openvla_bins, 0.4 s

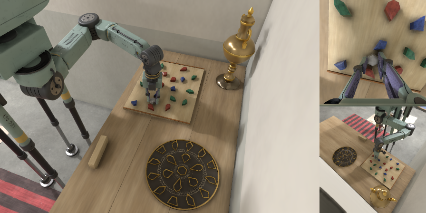R -32 -38 1031, -1 65 76, 100 2 -1, 27. Base. Camera 794, 0 -65 -76

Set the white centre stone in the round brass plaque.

128 119 116 128 128 128 1 128 128 128
